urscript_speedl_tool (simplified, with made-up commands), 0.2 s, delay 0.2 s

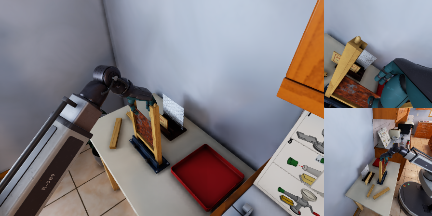R -99 515 605, -1 100 0, 86 1 52, 38, tips 15 21 122, 21 74 123, 4 74 123, -13 75 119, -27 76 107. Base. Camera 798, -2 64 76, 100 4 0

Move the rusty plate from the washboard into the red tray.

speedl(in_tool([-0.002, 0.003, 0.092, 0.00, 0.00, 0.04]), a=5)
rq_move(183)
set_thumb([0.000, 0.005, 0.000])
set_index([0.000, -0.013, 0.000])
set_middle([0.000, -0.010, 0.000])
set_ring([0.000, -0.013, 0.000])
set_little([0.000, -0.016, 0.001])
set_base([0.000, 0.000, 0.00])
